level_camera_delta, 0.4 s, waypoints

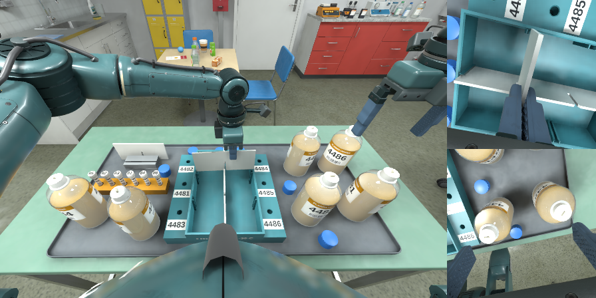R 328 215 272, 0 100 0, 100 0 0, 110. L 28 375 353, 6 100 0, 1 0 -100, 3. Base. Head 0 45. Camera 530, 0 71 71, 100 0 0

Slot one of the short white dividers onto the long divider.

R500500500500499500500 L497511500500500500497 B499500500 E502500
